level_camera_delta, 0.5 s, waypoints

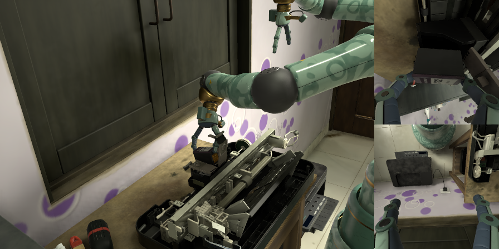R 254 267 1010, 0 100 0, -61 0 -79, 83, tips 0 -50 96, 0 49 97. L 11 438 740, -19 75 -63, 76 -29 -58, 48, tips 0 31 96, 0 -28 96. Camera 560, -3 44 90, 100 7 0

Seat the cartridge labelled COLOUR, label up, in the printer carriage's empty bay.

R500500500 L505516497492500489486t500481496i500527492
